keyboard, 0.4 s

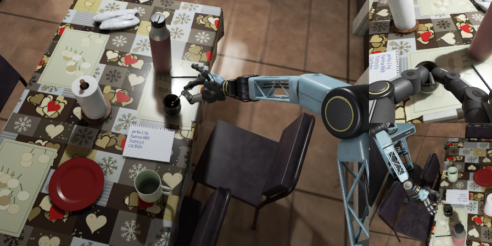R 8 1073 728, -79 53 31, 39 3 92, 2, tips 0 -14 175, 30 109 168, 0 11 178, -30 110 169. Camera 1281, 0 88 47, 100 0 0

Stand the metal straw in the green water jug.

> a10 r62 s46 l1 x2 index 0 -10 5 ring 0 -8 5
